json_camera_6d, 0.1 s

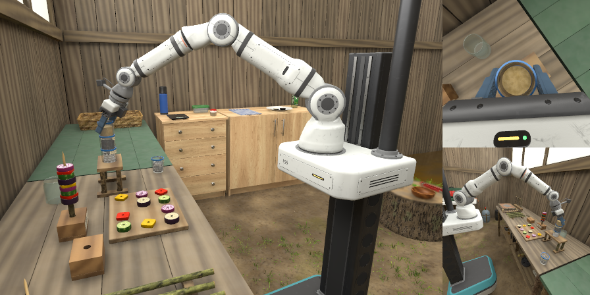R -445 -74 1135, -53 79 32, 16 -27 95, 56. Base. Camera 483, 0 -96 -27
{"arm": {"position": [-0.445, -0.074, 1.135], "rotation": [-0.835, -0.550, -0.017, 0.160, -0.273, 0.949], "gripper": 0.056}, "base": [0.000, 0.000, 0.000]}

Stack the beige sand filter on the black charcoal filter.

{"arm": {"position": [-0.446, -0.073, 1.135], "rotation": [-0.839, -0.545, -0.014, 0.160, -0.270, 0.949], "gripper": 0.072}, "base": [0.000, 0.000, 0.000]}
